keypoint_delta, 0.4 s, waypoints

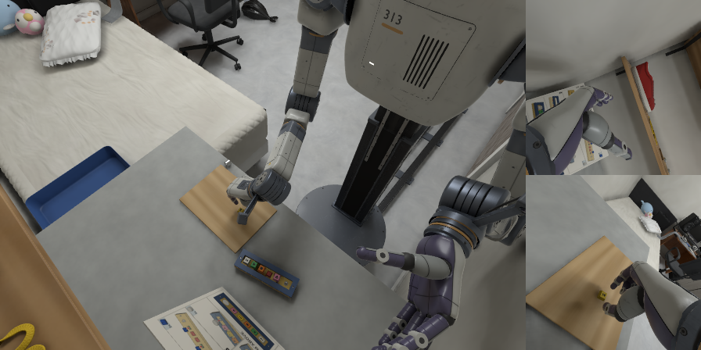R -92 815 400, 0 100 0, -82 0 57, 17, tips 15 24 125, 15 69 126, 7 43 74, -10 40 66, -22 39 59. L 127 385 55, -97 -14 -18, -14 -26 95, 96, tips 15 12 123, 21 -106 124, 4 -106 125, -13 -107 122, -28 -104 102. Base. Camera 1642, -3 85 53, 100 3 0

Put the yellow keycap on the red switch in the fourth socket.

R495512496500499500499499499t500500500i500500500m500500500r500500500l500500500 L500500500 B500500500
